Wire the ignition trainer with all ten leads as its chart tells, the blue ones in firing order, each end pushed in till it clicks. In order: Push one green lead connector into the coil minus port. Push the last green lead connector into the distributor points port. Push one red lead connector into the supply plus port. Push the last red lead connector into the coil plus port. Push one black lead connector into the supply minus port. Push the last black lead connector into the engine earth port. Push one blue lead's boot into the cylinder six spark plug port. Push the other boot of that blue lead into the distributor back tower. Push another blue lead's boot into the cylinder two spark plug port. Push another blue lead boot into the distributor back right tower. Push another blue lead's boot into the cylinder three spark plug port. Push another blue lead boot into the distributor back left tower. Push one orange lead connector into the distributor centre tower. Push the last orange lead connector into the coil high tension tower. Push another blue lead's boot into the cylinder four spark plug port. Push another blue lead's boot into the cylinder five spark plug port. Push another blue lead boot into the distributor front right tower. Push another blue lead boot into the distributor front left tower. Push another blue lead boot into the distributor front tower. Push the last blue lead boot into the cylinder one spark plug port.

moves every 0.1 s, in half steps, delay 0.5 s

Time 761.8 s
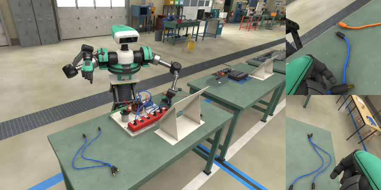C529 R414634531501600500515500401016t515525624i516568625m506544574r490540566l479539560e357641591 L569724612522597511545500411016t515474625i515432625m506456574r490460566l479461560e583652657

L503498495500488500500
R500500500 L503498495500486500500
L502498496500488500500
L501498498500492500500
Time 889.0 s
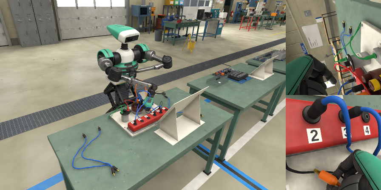C529 R518720576486590542477538410000t515542622i517552623m506544565r490541559l478541553e451634565 L484685594548545425583503555015t515474625i515433625m507456574r490459566l478461560e561636655

Rt500500502i499499501
Rt500504501
Ri500499499
Rt501507497i501491497m500500499
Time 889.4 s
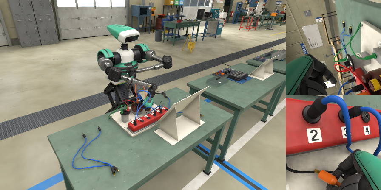C529 R517720576486590542477538410000t515542622i517552624m506545564r490542557l478541551e451634565 L484685594548545425583503555015t515474625i515433625m507456574r490459566l478461560e561636655

Rt502514495i503485495m500500497r500500497l500500498
Rt502517493i503481493
Rm500500497r500500497l501500497
Rm500500497r500500497
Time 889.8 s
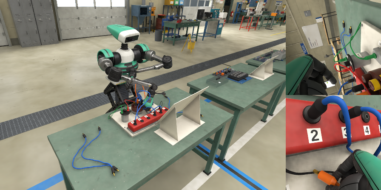C529 R518720576486590542477538410000t514540625i516554626m506544574r490540566l479539559e451634566 L484684594548545425583503555015t515474625i515433625m507456574r490459566l478461560e561636655

Rt502516494
Rt502510496i496490496m500499498r500500499
Rt501495499i494503499m500499501r500500502l500500502
Rt501483500i495517500m500499502r500499503l500500503
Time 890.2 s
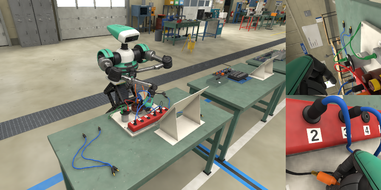C529 R517720576486590542477538410000t515542625i521551626m506544573r490540563l479539557e451634566 L484685594548545425583503555015t515474625i515433625m507456574r490459566l478461560e561636655

Rt501481500i497523501m500499503r500500502
Ri497518500r500500503l500500502
Rt500493500l500500503
Rt500498500r500501503
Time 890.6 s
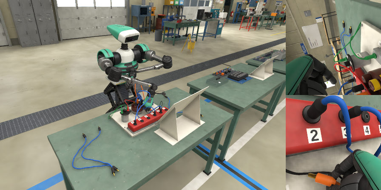C529 R517720576486590542477538410000t514541624i520551626m506545571r490540561l479539556e451634565 L484685594548545425583503555015t515474625i515433625m507456574r490459566l478461560e561636655

hold
Rr500501502
hold
R498498499
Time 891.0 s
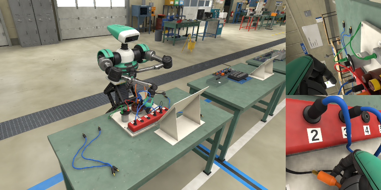C529 R518719576486590542477538410019t515523624i516571626m506543574r490540565l479539559e452634566 L484684594548545425583503555015t515474625i515433625m507456574r490459566l478461560e561636655

R499496497r501500500
Rr501500499
Rl500500499
Rr500500499
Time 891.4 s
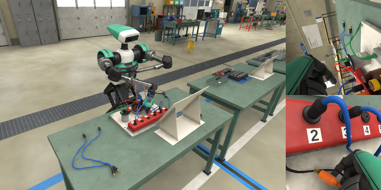C529 R518720576486590542477538410021t515522624i515571625m506543574r490541567l479539561e451634566 L484684594548545425583503555015t515474625i515433625m507456574r490459566l478461560e561636655

hold
hold
R500500500499508502500r500499499
R504498497499516502500
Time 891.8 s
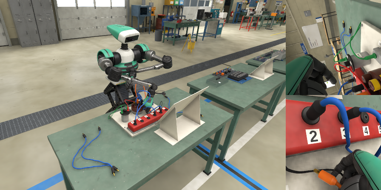C529 R517719576486590542477538410021t515522624i515571625m506543574r491541567l479539561e451634565 L484685594548545425583503555015t515474625i515433625m507456574r490459566l478461560e561636655

R504498495500522504500
R504498495500524504500
R504498497498522504500r499500500
R504496497499522502500
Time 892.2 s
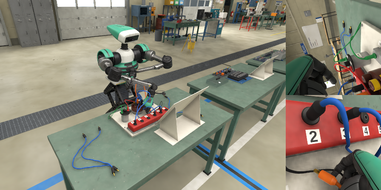C529 R518719575486590542477538411021t515522624i515571625m506543574r490541567l479539560e452634566 L484684594548545425583503555015t515474625i515433625m507456574r490459566l478461560e561636655

R503496495501522503500
R503498495500522504500r500501500
R504498497500522504500e510500507
R504498497500522504500
